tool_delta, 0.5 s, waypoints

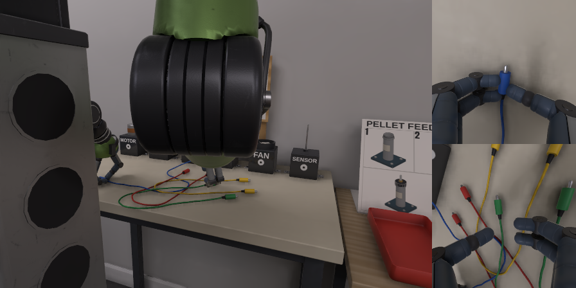R -19 264 734, -1 87 49, 41 45 -79, 26, tips 0 -22 130, 12 21 130, -12 21 131. L -345 313 795, -9 99 5, 49 0 87, 5, tips 0 11 127, 12 -12 130, -12 -9 129. Base. Camera 312, 0 22 97, 100 -2 0

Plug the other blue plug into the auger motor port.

R500500500t500500500i500500500m500501500 L502501480500500500495t500483488i500516491m500514492 B500500500
